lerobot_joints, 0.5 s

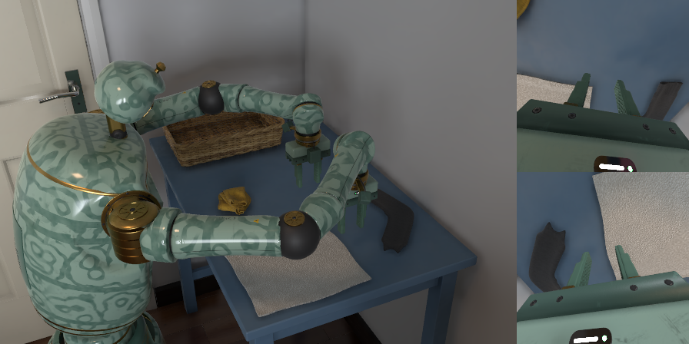R joints 109 35 -82 78 -133 123 -90, 628 -222 882, 0 -1 -100, -100 -2 0, 42. L joints 115 3 -93 59 -119 111 -70, 625 4 882, 0 -1 -100, 100 1 0, 43. Torso joints 163. Base. Camera 47 -1170 1707, 30 80 -52, 93 -37 -5
{"right_j1.pos": 108.8, "right_j2.pos": 34.9, "right_j3.pos": -82.1, "right_j4.pos": 78.5, "right_j5.pos": -133.4, "right_j6.pos": 122.5, "right_j7.pos": -89.7, "right_grip.pos": 38, "left_j1.pos": 115.1, "left_j2.pos": 2.8, "left_j3.pos": -92.8, "left_j4.pos": 58.9, "left_j5.pos": -118.5, "left_j6.pos": 111.4, "left_j7.pos": -69.7, "left_grip.pos": 39, "t1.pos": 162.7, "forward.pos": 0.0, "left.pos": 0.0, "turn_left.pos": 0.0}

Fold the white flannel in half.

{"right_j1.pos": 108.8, "right_j2.pos": 34.6, "right_j3.pos": -82.2, "right_j4.pos": 78.3, "right_j5.pos": -133.5, "right_j6.pos": 122.6, "right_j7.pos": -89.7, "right_grip.pos": 38, "left_j1.pos": 115.0, "left_j2.pos": 3.0, "left_j3.pos": -92.8, "left_j4.pos": 59.0, "left_j5.pos": -118.5, "left_j6.pos": 111.2, "left_j7.pos": -69.8, "left_grip.pos": 39, "t1.pos": 162.7, "forward.pos": -13.4, "left.pos": -65.5, "turn_left.pos": 0.0}
